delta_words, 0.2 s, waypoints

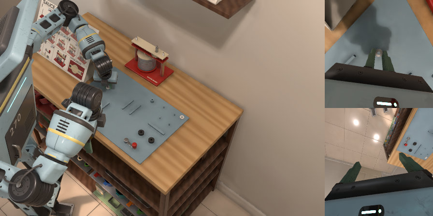R -183 1052 734, 0 100 0, 15 -1 99, 110. L -211 1411 1296, 3 97 26, 100 0 -9, 19. Base. Camera 1450, 4 77 63, 100 -5 0

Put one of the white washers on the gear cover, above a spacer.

R right 0 L right 11 up 40 away 19 cw 2 close 9 B500500500
